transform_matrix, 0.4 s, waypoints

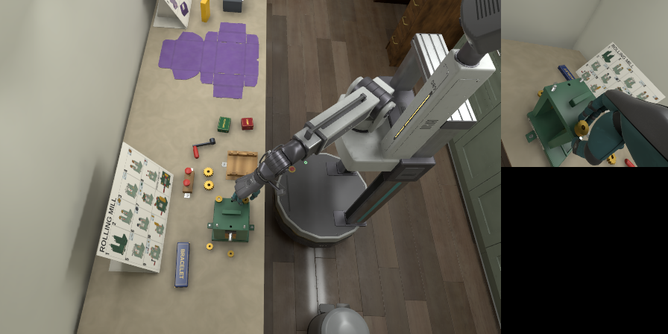R 551 380 178, -3 -1 -100, 94 33 -3, 30, tips 16 25 122, 24 70 123, 7 69 123, -8 30 71, -18 31 64. Base. Camera 623 869 1370, -7 -47 -88, -100 3 6
matrix: -0.330 0.944 -0.026 0.551 0.944 0.329 -0.013 0.380 -0.003 -0.028 -1.000 0.178; gripper: 0.030; thumb: 0.016 0.025 0.122; index: 0.024 0.070 0.123; middle: 0.007 0.069 0.123; ring: -0.008 0.030 0.071; little: -0.018 0.031 0.064
base: 0.000 0.000 0.000

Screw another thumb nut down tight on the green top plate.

matrix: -0.950 0.311 -0.003 0.553 0.311 0.950 -0.006 0.380 0.001 -0.007 -1.000 0.180; gripper: 0.020; thumb: 0.015 0.030 0.122; index: 0.024 0.064 0.123; middle: 0.007 0.066 0.123; ring: -0.008 0.032 0.078; little: -0.018 0.032 0.070
